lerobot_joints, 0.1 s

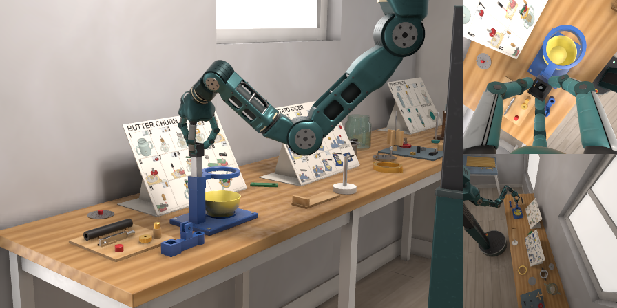R joints -34 36 96 -40 -90 -160, 571 184 239, 22 -25 -94, -96 10 -25, 31, tips 0 -22 152, 22 13 152, -22 12 151. Torso joints 768. Base. Camera -410 1505 567, 54 -82 -21, -84 -55 0
{"j1.pos": -33.7, "j2.pos": 36.2, "j3.pos": 96.4, "j4.pos": -40.3, "j5.pos": -89.9, "j6.pos": -160.1, "grip.pos": 21, "thumb_x.pos": 0.0, "thumb_y.pos": -21.7, "thumb_z.pos": 151.9, "index_x.pos": 22.0, "index_y.pos": 12.7, "index_z.pos": 151.5, "middle_x.pos": -21.6, "middle_y.pos": 12.5, "middle_z.pos": 151.5, "t1.pos": 767.5, "forward.pos": 0.0, "left.pos": 0.0, "turn_left.pos": 0.0}

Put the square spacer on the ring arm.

{"j1.pos": -33.7, "j2.pos": 35.7, "j3.pos": 96.1, "j4.pos": -40.2, "j5.pos": -89.2, "j6.pos": -159.6, "grip.pos": 11, "thumb_x.pos": 0.0, "thumb_y.pos": -15.4, "thumb_z.pos": 149.6, "index_x.pos": 7.0, "index_y.pos": 7.7, "index_z.pos": 145.5, "middle_x.pos": -6.6, "middle_y.pos": 8.5, "middle_z.pos": 145.4, "t1.pos": 767.5, "forward.pos": 0.0, "left.pos": 0.0, "turn_left.pos": 0.0}
